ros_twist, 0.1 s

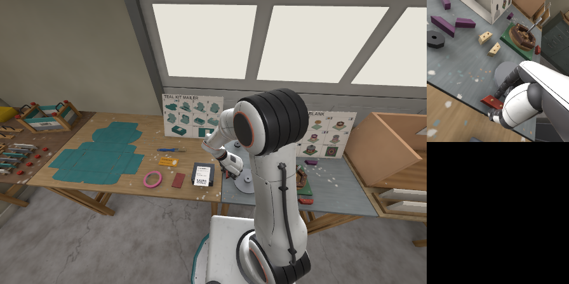R 458 112 25, 0 15 -99, -1 -99 -15, 15, tips 21 40 177, 22 91 178, 8 62 105, -14 57 93, -31 56 84. Base. Camera 18 164 799, 65 6 -76, 9 -100 0

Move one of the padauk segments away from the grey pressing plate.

twist: {linear: {x: 0.000, y: 0.000, z: 0.000}, angular: {x: 0.00, y: 0.00, z: 0.00}}
gripper: {position: 0.011}
thumb: {thumb_x: 0.011, thumb_y: 0.001, thumb_z: -0.011}
index: {index_x: 0.011, index_y: -0.010, index_z: -0.011}
middle: {middle_x: -0.005, middle_y: -0.001, middle_z: -0.011}
ring: {ring_x: 0.000, ring_y: 0.000, ring_z: 0.000}
little: {little_x: 0.000, little_y: 0.000, little_z: 0.000}
cmd_vel: {linear: {x: 0.000, y: 0.000}, angular: {z: 0.00}}
